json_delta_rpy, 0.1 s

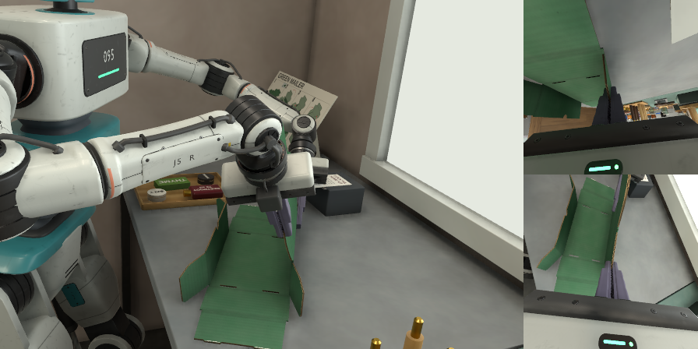R 508 -164 166, 20 56 -80, 97 1 25, 2. L 532 110 48, 1 -78 -63, 100 0 1, 2. Base. Camera 515 -913 536, -6 93 -35, 99 10 8

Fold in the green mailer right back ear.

{"right": {"position": {"x": 5.4, "y": 1.2, "z": 1.4}, "rotation": {"roll": -1.5, "pitch": 0.0, "yaw": 5.4}, "grip": 0.00}, "left": {"grip": 0.00}}
